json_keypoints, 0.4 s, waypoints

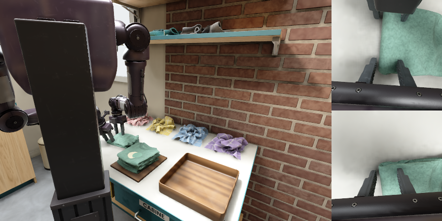R 441 -170 24, -15 -5 -99, -70 -70 14, 40. L 371 -101 23, 15 -33 -93, -70 -70 14, 40. Base. Camera -618 -91 530, 89 -34 -32, -35 -94 1
{"right": {"points": [458.6, -163.7, 142.3, 462.1, -149.0, 19.6, 419.9, -191.0, 28.1]}, "left": {"points": [352.2, -60.7, 135.0, 349.5, -121.6, 27.4, 391.5, -79.6, 19.3]}, "base": [0.0, 0.0, 0.000]}

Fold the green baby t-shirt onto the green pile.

{"right": {"points": [457.5, -163.7, 135.6, 461.0, -149.1, 12.8, 418.9, -191.1, 21.3]}, "left": {"points": [352.5, -62.0, 132.4, 350.3, -123.1, 24.9, 392.1, -80.9, 16.8]}, "base": [0.0, -0.1, 0.000]}
